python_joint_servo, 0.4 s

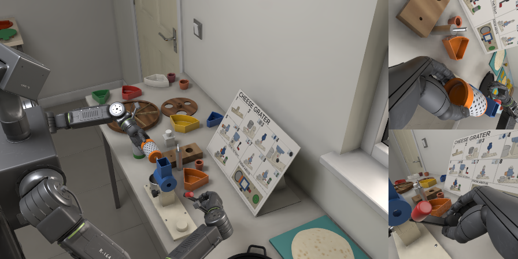R joints 32 37 -35 82 106 -55 -10, 531 -108 132, -31 75 -58, 88 47 13, 17, tips 12 25 104, 18 54 105, 4 54 105, -10 50 103, -23 51 92. L joints 7 51 -12 101 108 -61 78, 470 204 178, -1 -100 9, -50 8 86, 48, tips 12 -8 105, 17 -67 105, 3 -69 105, -10 -63 102, -23 -64 92. Torso joints 830. Base. Camera 103 -1000 1151, 34 73 -59, 90 -43 -2
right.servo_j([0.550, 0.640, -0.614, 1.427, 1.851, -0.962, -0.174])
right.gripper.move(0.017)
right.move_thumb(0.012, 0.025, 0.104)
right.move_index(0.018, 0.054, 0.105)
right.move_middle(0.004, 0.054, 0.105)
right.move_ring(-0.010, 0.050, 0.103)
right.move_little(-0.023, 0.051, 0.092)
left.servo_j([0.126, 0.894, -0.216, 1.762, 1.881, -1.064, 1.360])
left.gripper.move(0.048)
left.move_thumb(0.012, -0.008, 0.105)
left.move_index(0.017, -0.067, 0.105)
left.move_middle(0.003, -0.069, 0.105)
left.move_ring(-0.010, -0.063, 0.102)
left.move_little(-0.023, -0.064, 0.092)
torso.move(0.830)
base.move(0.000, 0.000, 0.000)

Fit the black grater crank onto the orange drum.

right.servo_j([0.401, 0.651, -0.598, 1.572, 1.865, -0.761, 0.118])
right.gripper.move(0.001)
right.move_thumb(0.014, 0.039, 0.100)
right.move_index(0.017, 0.045, 0.103)
right.move_middle(0.004, 0.049, 0.103)
right.move_ring(-0.010, 0.049, 0.102)
right.move_little(-0.023, 0.052, 0.092)
left.servo_j([0.113, 0.860, -0.278, 1.723, 1.778, -1.013, 1.321])
left.gripper.move(0.033)
left.move_thumb(0.014, -0.039, 0.099)
left.move_index(0.016, -0.050, 0.102)
left.move_middle(0.004, -0.057, 0.102)
left.move_ring(-0.010, -0.060, 0.102)
left.move_little(-0.023, -0.063, 0.092)
